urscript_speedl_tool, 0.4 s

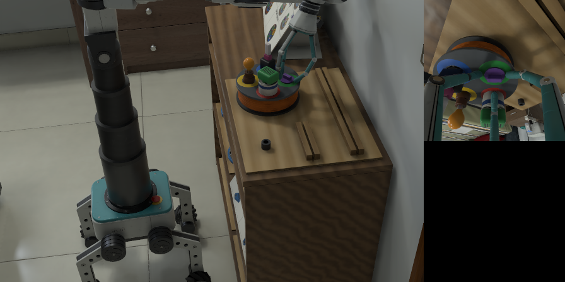R 173 1080 1586, -32 90 -30, 28 -21 -94, 51, tips 0 -35 200, 29 17 200, -24 14 199. Base. Camera 1174, -3 64 77, 100 5 0

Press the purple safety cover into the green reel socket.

speedl(in_tool([-0.006, 0.003, -0.016, 0.01, 0.03, 0.00]), a=5)
rq_move(185)
set_thumb([0.000, 0.004, 0.000])
set_index([-0.002, -0.002, -0.002])
set_middle([0.000, 0.000, 0.000])
set_base([0.000, 0.000, 0.000])
